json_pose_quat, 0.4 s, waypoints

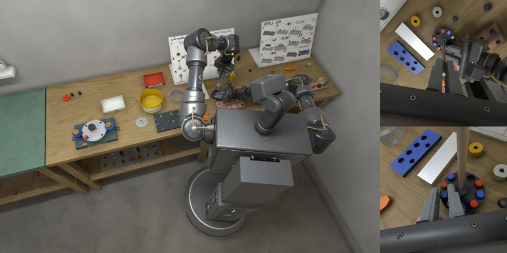R 549 110 38, 32 70 -64, 91 -42 0, 15. L 579 103 196, 0 0 -100, -56 -83 0, 7. Base. Camera -361 281 1244, 48 -1 -88, 7 -100 4
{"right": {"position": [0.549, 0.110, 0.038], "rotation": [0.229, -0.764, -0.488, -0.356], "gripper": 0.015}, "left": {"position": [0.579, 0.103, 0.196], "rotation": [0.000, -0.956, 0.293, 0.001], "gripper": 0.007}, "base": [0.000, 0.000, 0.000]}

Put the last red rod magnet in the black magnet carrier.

{"right": {"position": [0.545, 0.097, 0.059], "rotation": [0.228, -0.764, -0.486, -0.356]}, "left": {"position": [0.579, 0.103, 0.197], "gripper": 0.000}}
